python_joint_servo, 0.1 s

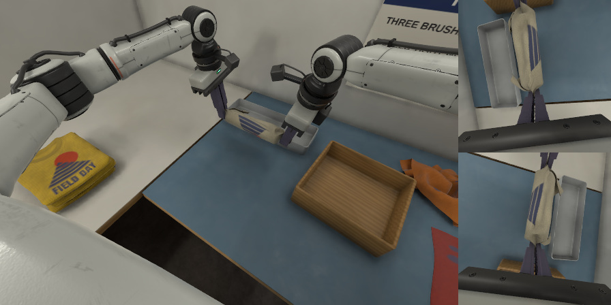R joints 98 2 -105 64 98 -66 -20, 574 63 126, 20 18 -96, 97 -16 18, 3. L joints 79 40 -70 71 80 -88 -72, 608 272 126, 16 -13 -98, -97 16 -18, 4. Torso joints 375. Base. Head 25 48. Camera 141 33 522, 61 28 -74, 42 -91 0
right.servo_j([1.713, 0.031, -1.824, 1.123, 1.710, -1.154, -0.344])
right.gripper.move(0.003)
left.servo_j([1.371, 0.700, -1.217, 1.231, 1.388, -1.529, -1.250])
left.gripper.move(0.004)
torso.move(0.375)
base.move(0.000, 0.000, 0.000)
head.move(0.438, 0.838)

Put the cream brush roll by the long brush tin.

right.servo_j([1.705, 0.024, -1.824, 1.103, 1.713, -1.155, -0.358])
right.gripper.move(0.004)
left.servo_j([1.371, 0.689, -1.218, 1.209, 1.388, -1.527, -1.261])
base.move(0.014, 0.000, 0.000)
head.move(0.441, 0.837)
